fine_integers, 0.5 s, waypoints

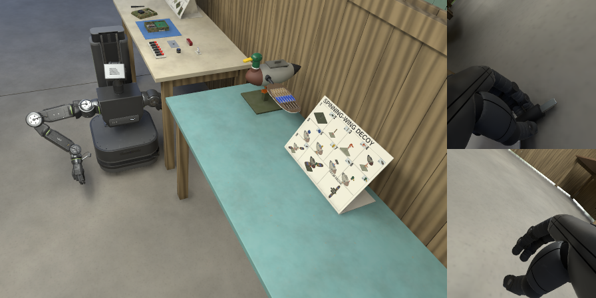R 364 -328 175, 28 9 -96, 95 -20 25, 26, tips 13 20 105, 20 58 105, 6 58 106, -9 34 55, -18 33 49. L 315 643 13, -1 -6 -100, -99 12 1, 11, tips 12 -26 105, 21 -48 106, 5 -50 105, -8 -34 50, -18 -33 45. Base. Camera 2047 -201 1888, -66 33 -67, 38 92 8
36364,-32841,17476,23191,19126,4135,2572,1253,1993,10451,2013,5814,10548,571,5836,10552,-863,3418,5511,-1838,3331,4938,31511,64321,1279,20449,-23155,585,1072,1243,-2564,10456,2064,-4810,10587,532,-4982,10531,-791,-3352,4964,-1756,-3296,4478,0,0,0

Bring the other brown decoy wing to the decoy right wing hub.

36364,-32835,17486,23197,19128,4141,2613,1257,2003,10452,2011,5768,10551,571,5802,10549,-864,3419,5518,-1853,3354,4875,32498,62504,4296,20260,-23283,534,0,1472,-4497,9776,1805,-3801,10197,477,-4172,10161,-792,-3453,4780,-1758,-3396,4394,0,10,-1
